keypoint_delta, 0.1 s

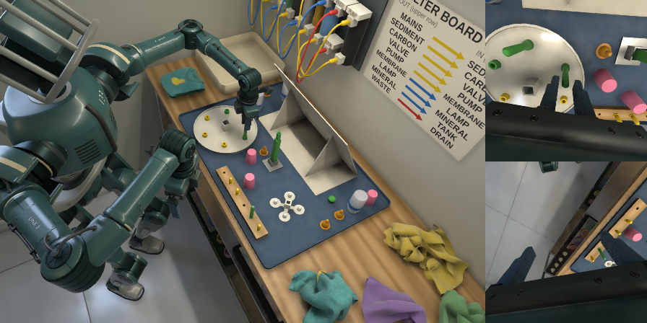R -107 782 468, 0 100 0, 28 0 96, 110. L 67 924 866, 0 100 0, 31 0 -95, 24. Base. Camera 1877, 5 80 60, 100 -6 0

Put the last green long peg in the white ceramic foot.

R500500500 L502466474500499494498499506
